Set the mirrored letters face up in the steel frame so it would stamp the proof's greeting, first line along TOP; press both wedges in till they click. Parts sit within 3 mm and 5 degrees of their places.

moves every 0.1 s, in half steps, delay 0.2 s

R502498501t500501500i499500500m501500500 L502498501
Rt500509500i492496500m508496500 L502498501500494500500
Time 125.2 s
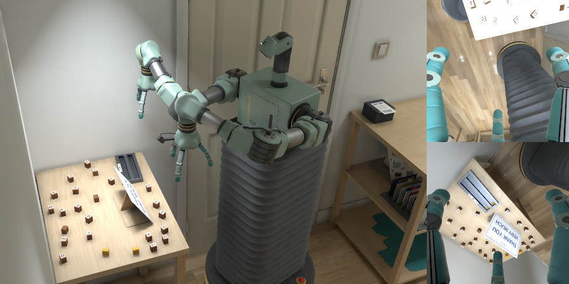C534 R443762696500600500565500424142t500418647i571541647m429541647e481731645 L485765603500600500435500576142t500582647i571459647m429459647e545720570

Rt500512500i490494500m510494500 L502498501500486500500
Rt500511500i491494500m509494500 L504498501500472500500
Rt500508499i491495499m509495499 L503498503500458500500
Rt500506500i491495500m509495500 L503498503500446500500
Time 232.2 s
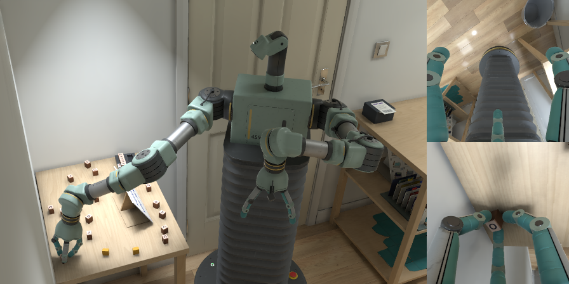C534 R381835559480597486590513458021t500481647i515508647m483511647e456747578 L549752535500600500407500463142t500582647i571459647m429459647e616709549

hold
hold
R503474503
R505450507498502500500
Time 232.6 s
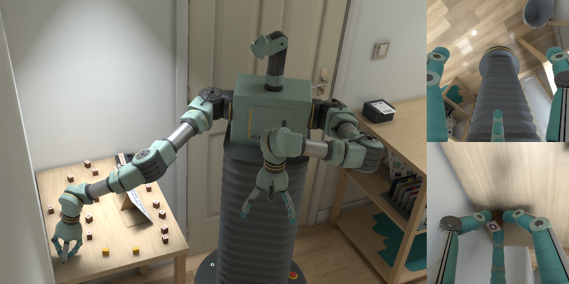C534 R381835559480597486590513458021t500481646i515508647m484510646e456747578 L549752535500600500407500463142t500582647i571459647m429459647e616709549

R508420528498510500500
R512404558498520500500
R515392601497536497500
R516390636495548497500e507398495
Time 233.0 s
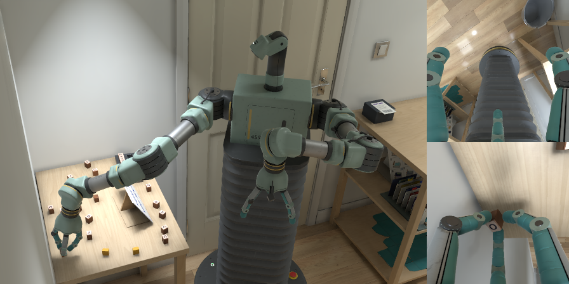C534 R381827562480597486589512455021t500481646i515508647m484510646e457742577 L549752534500600500407500463142t500582647i571459647m429459647e616709549

R515390659495558497500e496398507
R516390663493562496500
R521392660493562496500
R527400659494562499500
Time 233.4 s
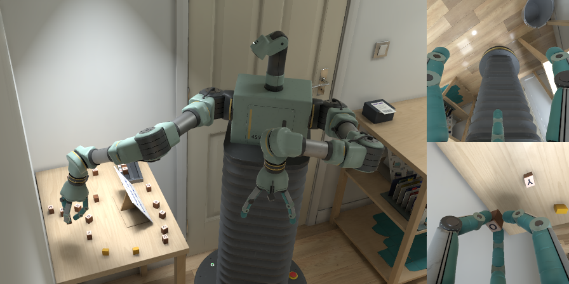C534 R384808585477597489572509431021t500481646i515508647m484510646e459723575 L549752535500600500407500463142t500582647i571459647m429459647e616709549

R534432655494562499500e482444527
R539464654494562501500e474470527
R543490650494562501500e465486529
R550498650494562501500
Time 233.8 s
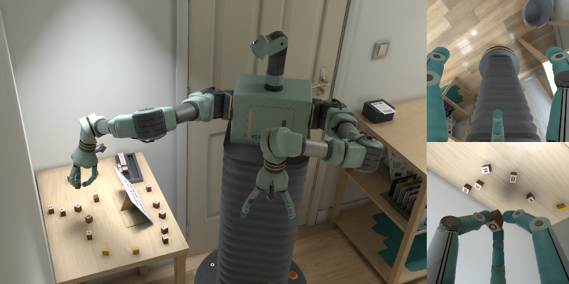C534 R388792612474596493541505409021t500481646i515508647m484510646e457708580 L549752535500600500407500463142t500582647i571459647m429459647e616709549

R557498645494562501500
R563502643493562503500
R570534640495560505500e442530543
R576572639495560505500
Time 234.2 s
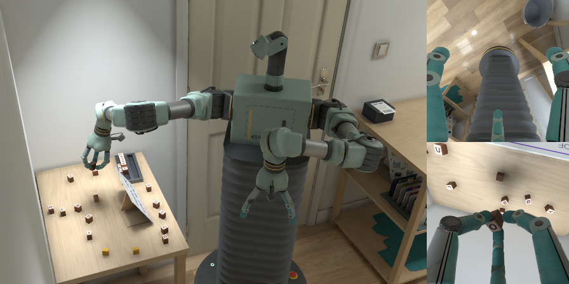C534 R397792639472596499504500400021t500481646i515508647m484510646e449706586 L548752535500600500407500463142t500582647i571459647m429459647e616709549

R583600637497560505500
R582606630497562505500
R573606608497562503500e435598572
R557600578497560503500e455582556
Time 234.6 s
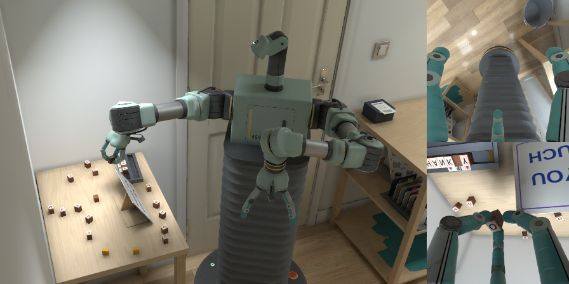C534 R410805663470595507467497405021t500481646i515508647m484510646e436714596 L549752535500600500407500463142t500582647i571459647m429459647e616709549

R534582542500550502500e480560528
R517558516500536500500
R505532503500520500500
hold
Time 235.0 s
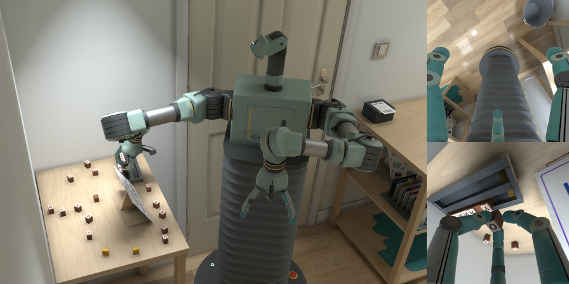C534 R419822676472595516437495422021t500481646i515508647m484510646e426730608 L549752535500600500407500463142t500582647i571459647m429459647e616709549

hold
hold
R499510504499500494500
R496522507498500489500
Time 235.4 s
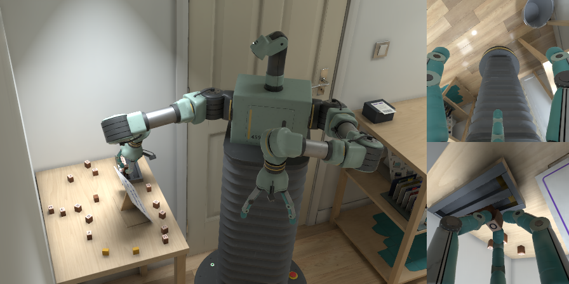C534 R419825676473595518433495426021t500481646i515508647m484510646e426733608 L549752534500600501407500463142t500582647i571459647m429459647e616709549

R496528507
R498522508497500495500
R503512505
hold
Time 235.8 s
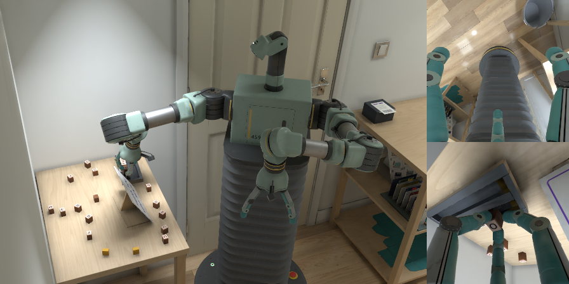C534 R418829677478596517433497426021t500481646i515508647m484510646e425733610 L549752535500600500407500463142t500582647i571459647m429459647e616709549

R504500501501500496500
R502500502504500493500
R498504502505500485500
R496508501506500481500
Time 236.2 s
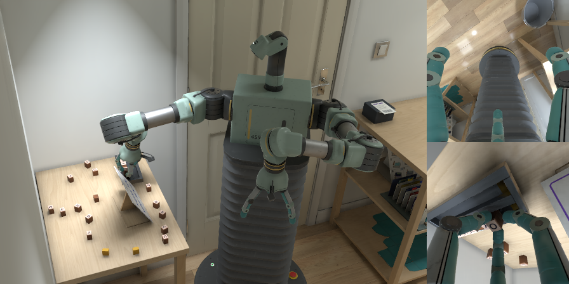C534 R418831677479596516432498426021t500481646i515508647m484510646e425734611 L549752535500600500407500463142t500582647i571459647m429459647e616709549

R494510501506500481500
R495508503505500485500
R497504503504500491500e497488505
hold
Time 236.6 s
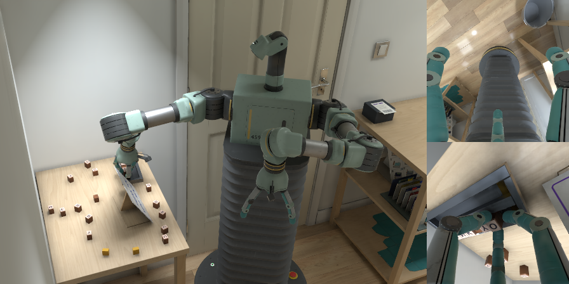C534 R417833677490597520433508426021t500481646i515508647m484510646e425733611 L549752535500600500407500463142t500582647i571459647m429459647e616709549

hold
hold
Rt500500501m500499500
Rt500500501m500499500
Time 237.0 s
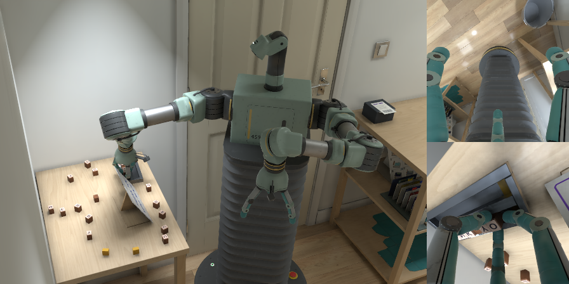C534 R417833678493597521433511426021t500481646i515508647m484510646e424731612 L549752535500600500407500463142t500582647i571459647m429459647e616709549

Rt500499500i501500500m499500500
R502494502t500499499i502501500m499501500
R502478502t500497499i504502500m497501500
R500462502498502500500t500496500i504503500m496502500
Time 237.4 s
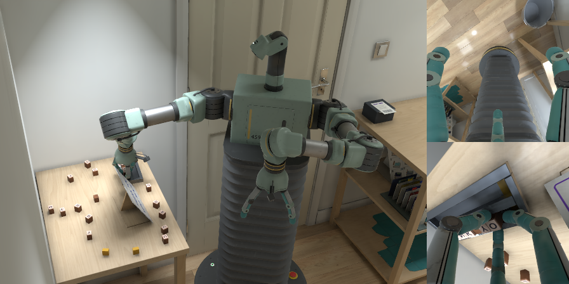C534 R417833678492597521433511426023t500479647i515508647m482511647e424731612 L549752535500600500407500463142t500582647i571459647m429459647e616709549

R483454504496516499500t500495500i506504500m496502500
R461460510492536498500t500497500i505503500
R433474516488556499500e483472541
R415488523484570499500i502501500m499500500e477502550
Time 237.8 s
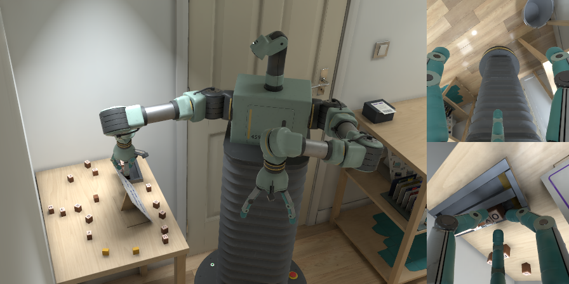C534 R415828678494598520429510430033t500475646i520512647m479513647e425727612 L549752535500600500407500463142t500582647i571459647m429459647e616709549

R405496524482582500500
R390496527479596504500
R384498526478602508500
R398506525482590508500
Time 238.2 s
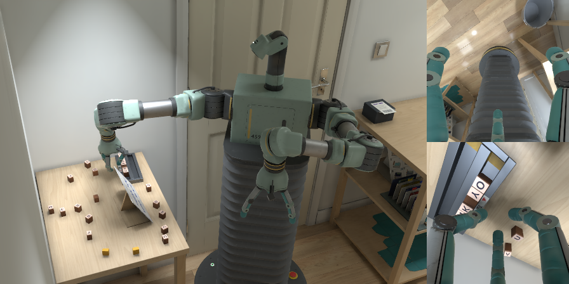C534 R400826681502599511406505465036t500474646i523513647m478513647e421725620 L548752535500600500407500463142t500582647i571459647m429459647e616709549

R427510517488566508500
R461510510493538505500
hold
hold
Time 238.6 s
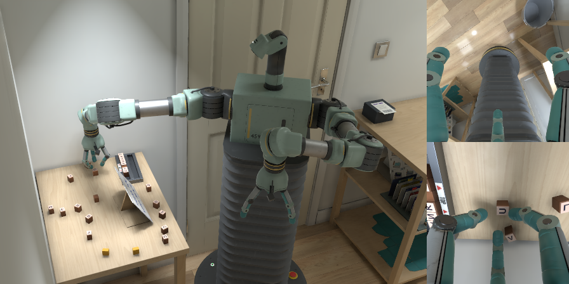C534 R383827684501600501401501515036t500474646i523513647m477513647e417731634 L549752535500600500407500463142t500582647i571459647m429459647e616709549

R502498498500500502500
hold
hold
R503496503
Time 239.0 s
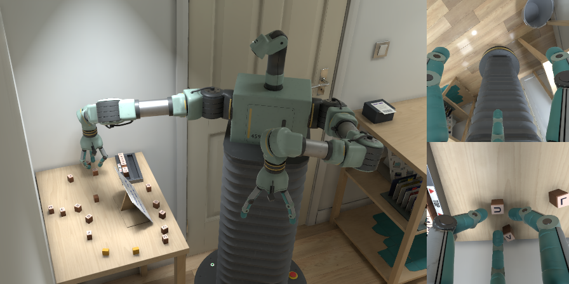C534 R382828684500600500402500519036t500474646i523513647m477513647e416732636 L549752534500600500407500463142t500582647i571459647m429459647e616709549

hold
R503506503500496500500
R502522502500490500500
R501532504500488500500
R501530504
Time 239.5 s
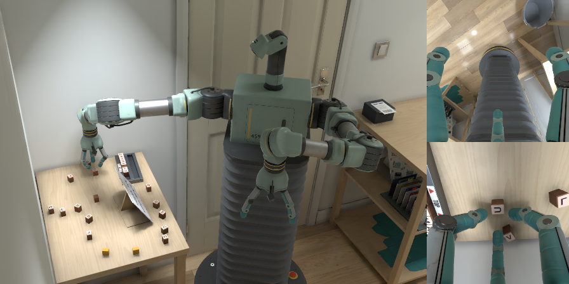C534 R382828684500600500402500518036t500474646i523513647m477513647e416732636 L549752535500600500407500463142t500582647i571459647m429459647e616709549

R501520504500496502500
hold
R502500500
hold
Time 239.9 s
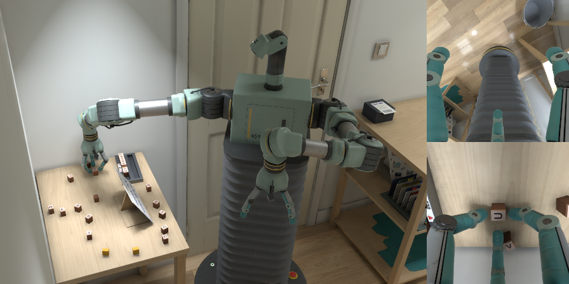C534 R382834685500600500401500513036t500474646i523513647m477513647e416734639 L549752535500600500407500463142t500582647i571459647m429459647e616709549

hold
Rt500501500i498499500
Rt500507500i493496500
hold
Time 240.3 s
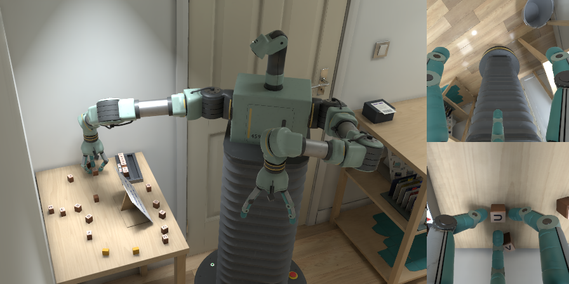C534 R382834685499600500401499513036t500474646i523513647m477513647e416734639 L549752535500600500407500463142t500582647i571459647m429459647e616709549

hold
hold
Rt500503500i497498499
Rt500504500i496497499
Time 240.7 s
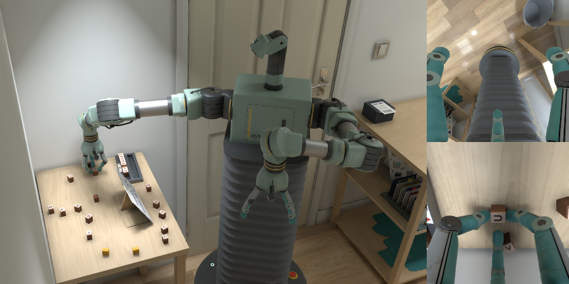C534 R382834685499600500401499513028t500480647i518511647m477513647e416734639 L549752535500600500407500463142t500582647i571459647m429459647e616709549

Rt500505500i495496498
Rt500505499i495495498
Ri495494497
Rt500504497i495492496
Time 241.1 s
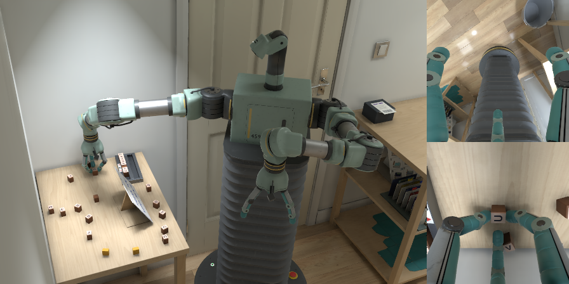C534 R382834685499600500401500513027t500481648i517511647m477513647e416734639 L549752535500600500407500463142t500582647i571459647m429459647e616709549

hold
hold
hold
R503476503
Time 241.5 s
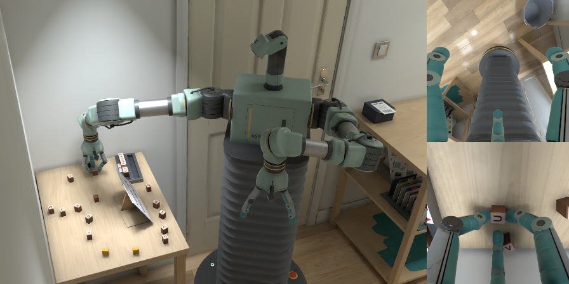C534 R382834685499600500401500513027t500480647i516510646m477513647e416734639 L549752535500600500407500463142t500582647i571459647m429459647e616709549

R504454501500498500500
R511438498500482498500
R522440494501460496500
R535458491503426497500
R546478487503396495500
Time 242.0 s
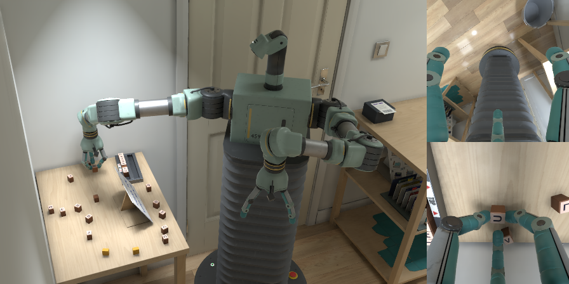C534 R382828685500600500400500510027t500480647i516510646m477513647e416732636 L549752535500600500407500463142t500582647i571459647m429459647e616709549

R554492485505378495500
R557496484507372495500e509456477
R557498484507372497500e511452476
R557498484507372497500e512450480
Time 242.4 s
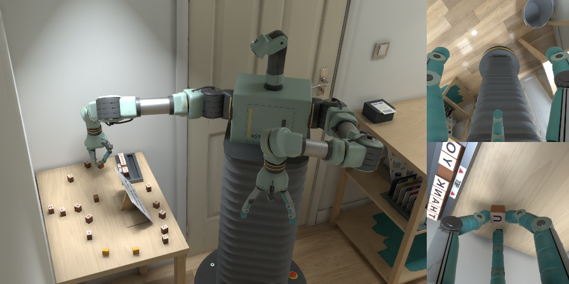C534 R389823682502600503410503456027t500480647i516510646m477513647e417726631 L549752535500600500407500463142t500582647i571459647m429459647e616709549

R555496483508378500500
R552496485508386502500e509452498
R550496486506394501500e507454504
R548496488506400501500e505468505
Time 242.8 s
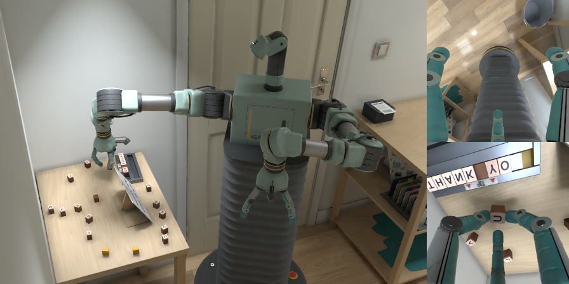C534 R399824679499600508466507406027t500480647i516510646m477513647e419717628 L549752535500600500407500463142t500582647i571459647m429459647e616709549

R545498489506402501500e505486495
R545498489505404503500e506510473
R545498489503402505500e504522470
R545498489501400506500
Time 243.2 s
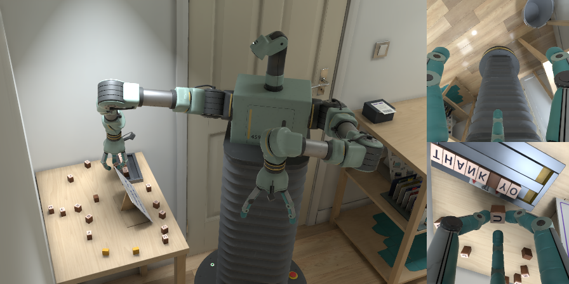C534 R407823677492599509528510405027t500480647i516510646m477513647e420711628 L549752535500600500407500463142t500582647i571459647m429459647e616709549

R545498489501396506500
R547498490501396506500
R541502492501410506500
R532506495499428504500
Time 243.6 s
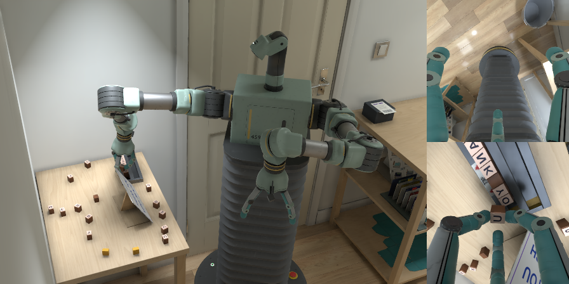C534 R414823674485599503577513437027t500480647i516510646m477513647e421715625 L549752534500600501407500463142t500582647i571459647m429459647e616709549

R519506496500456502500
hold
hold
R504496501
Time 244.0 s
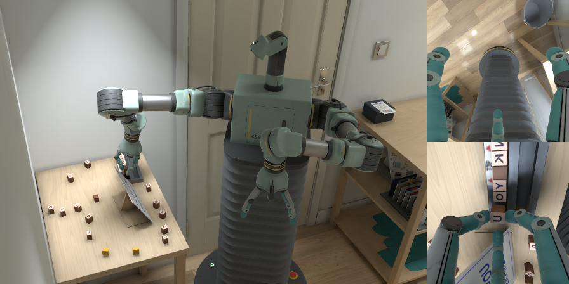C534 R420825673483598496597516479027t500480647i516510646m477513647e419718626 L549752535500600500407500463142t500582647i571459647m429459647e616709549

hold
R503498503
R502510502498498502500e495502513
R501522504497496503500
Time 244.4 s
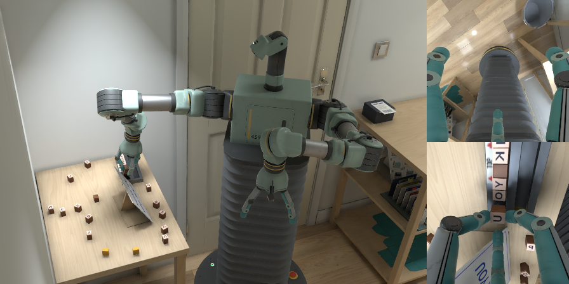C534 R420825672483598495597516481027t500480647i516510646m477513647e419718626 L549752535500600500407500463142t500582647i571459647m429459647e616709549

R501526504497496503500
R503522507
R503512505
R505504505
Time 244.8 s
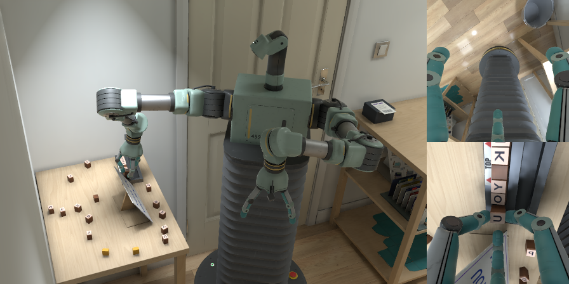C534 R420829673482598494597517483027t500480647i516510646m477513647e418720630 L549752535500600500407500463142t500582647i571459647m429459647e616709549

R503500503500500498500
R502500502502500492500
R498504500503500486500
R494506501506500481500
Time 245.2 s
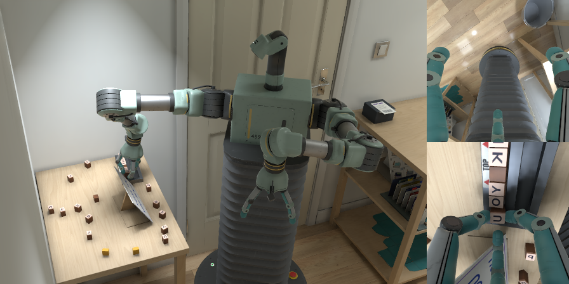C534 R420830673482598494597516483027t500480647i516510646m477513647e418721632 L549752535500600500407500463142t500582647i571459647m429459647e616709549

R494508501506500481500
R495508503506500483500
R497506503
hold
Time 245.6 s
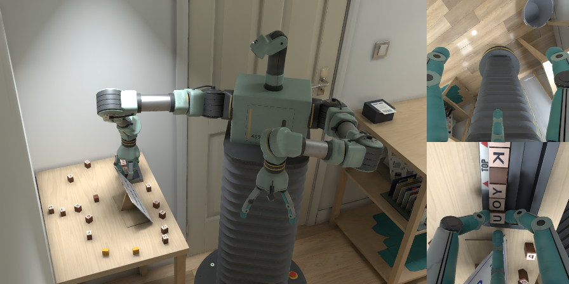C534 R419832673493600497598506483027t500480647i516510646m477513647e418720629 L549752535500600500407500463142t500582647i571459647m429459647e616709549

hold
hold
Rt500501500i500500501
Ri500500501
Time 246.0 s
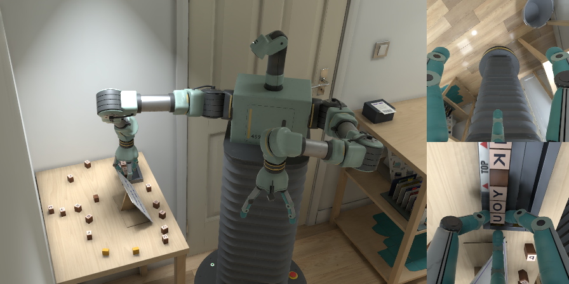C534 R419833673496600498599503483027t500480647i516510646m477513647e418721629 L549752535500600500407500463142t500582647i571459647m429459647e616709549

Rt500499500i500500499
R502492502t500498500i501500499m498501500
R502478502t500497499i503501499m497502500
R502460502500502500500t500496500i504501500m496502500
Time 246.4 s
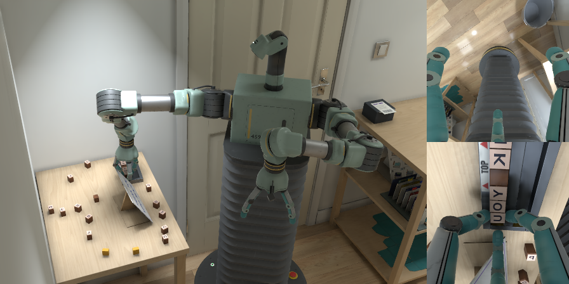C534 R419832673496600498599504483029t500479647i517511647m477513647e418721629 L549752535500600500407500463142t500582647i571459647m429459647e616709549

R495456503500516498500i504502500m499500500
R487464505499538496500t500497500i503502500m502499500
R475480511498568491500i502501500
R464490517494590489500i502501500m502499500
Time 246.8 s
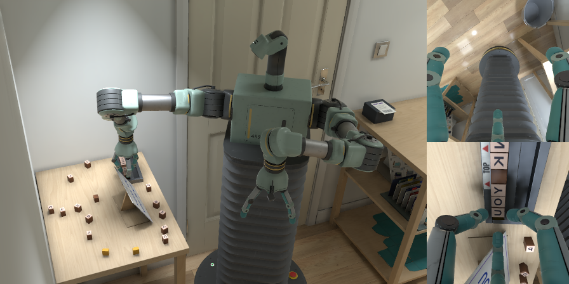C534 R418827674497600498598503478036t500475647i521512646m474515647e419718627 L549752535500600500407500463142t500582647i571459647m429459647e616709549

R457496521492608488500
R454498523490616490500
R455498521490622492500
R455496521487622493500
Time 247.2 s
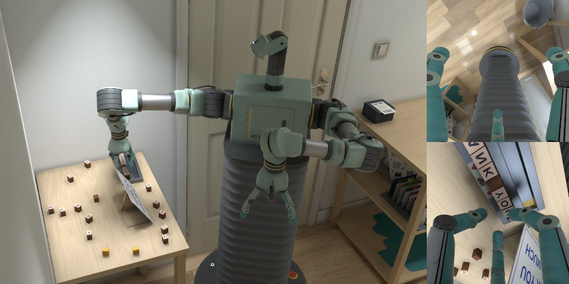C534 R412825676502600495572496431037t500473647i523513646m477514647e419718628 L549752535500600500407500463142t500582647i571459647m429459647e616709549

R455496521487622495500
R455496521484622499500
R457498521484622501500
R457498521485622505500
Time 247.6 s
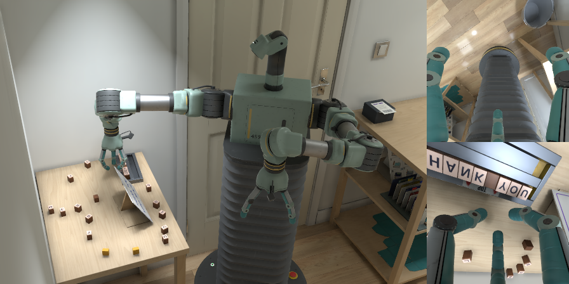C534 R403825679499599487505487401037t500473647i523513646m477513647e417722634 L549752535500600500407500463142t500582647i571459647m429459647e616709549

R457498521486622507500
R457498519488622510500
R457496517489622512500e502502490
R457496517491622512500
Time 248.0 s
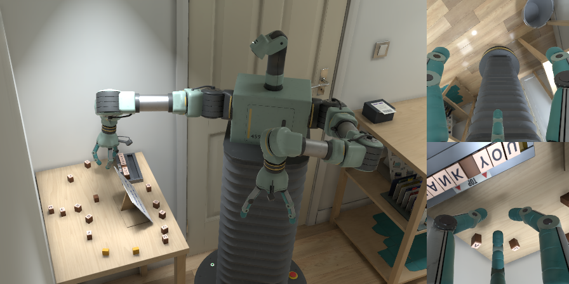C534 R394825683485598484437478425037t500473647i523513646m477513647e416725638 L549752535500600500407500463142t500582647i571459647m429459647e616709549

R456496515495622515500
R455496517497620516500
R453498520501620516500e508502461
R449498526503618515500e504474489
